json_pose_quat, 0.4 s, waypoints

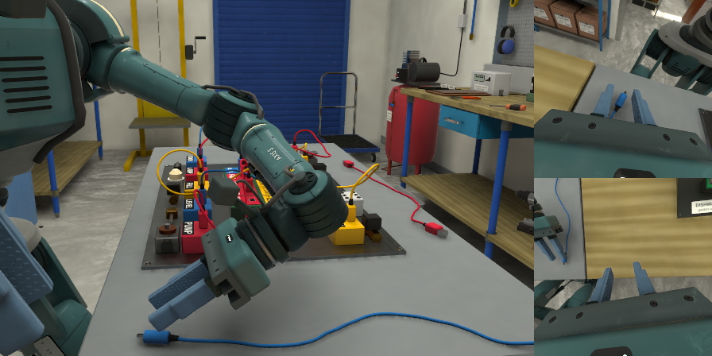R 330 -401 203, 38 18 -91, 42 -91 0, 36. L 312 -146 46, -80 -29 -53, -34 94 1, 32. Base. Camera 486 -611 336, -12 95 -27, 99 12 0
{"right": {"position": [0.330, -0.401, 0.203], "rotation": [0.046, -0.954, -0.209, -0.211], "gripper": 0.036}, "left": {"position": [0.312, -0.146, 0.046], "rotation": [0.478, 0.154, -0.861, 0.082], "gripper": 0.032}, "base": [0.000, 0.000, 0.000]}

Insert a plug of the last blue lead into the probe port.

{"left": {"position": [0.310, -0.144, 0.016], "rotation": [0.478, 0.154, -0.861, 0.081]}}
